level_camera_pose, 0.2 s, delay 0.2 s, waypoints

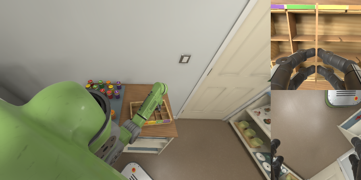R 507 605 -70, 0 100 0, -74 0 67, 126, tips 18 -74 147, 18 74 147, -18 74 147, -18 -74 147. L 154 697 446, 0 100 9, -100 0 -8, 0, tips 19 7 145, 18 -6 146, -18 -5 146, -18 7 146. Base. Head 42 47. Camera 1670, 0 73 68, 100 0 0
R627651233500600500426500567126t500500500i500500500m500500500r500500500 L538674362500600509400500492000t500500500i500500500m500500500r500500500 B500500500 E500500

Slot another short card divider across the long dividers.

L538675362500600507400500492001t500480489i500529481m500529481r500471482 B500499499 E499500
